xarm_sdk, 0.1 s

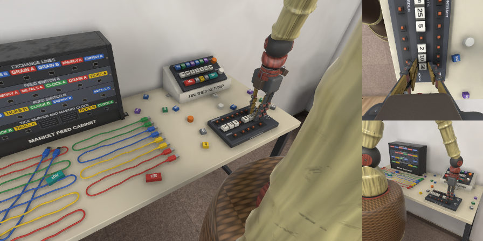R 493 -224 50, 0 0 -100, 97 23 0, 31. Base. Camera -57 274 570, 72 -24 -65, -29 -96 3
arm.set_servo_cartesian([493.0, -223.8, 49.7, 179.9, -0.3, 103.4])
arm.set_gripper_position(203)
base.move(0.0, 0.0, 0.0)

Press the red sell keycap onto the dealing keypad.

arm.set_servo_cartesian([493.4, -223.0, 57.8, 180.0, -0.3, 103.4])
base.move(0.1, -0.2, 0.0)
